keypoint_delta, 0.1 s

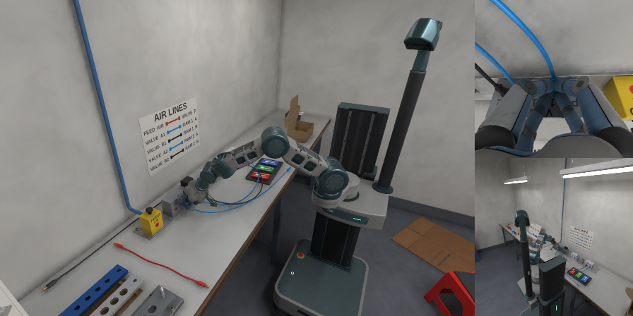R -237 759 976, -47 83 30, -87 -40 -29, 11, tips 0 -12 160, 14 0 160, 0 17 157, -18 0 157. Base. Camera 822, 0 47 88, 100 1 0

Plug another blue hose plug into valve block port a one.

R494500503490497497508505504t500540471i446500448m500500500r500500500 B500500500
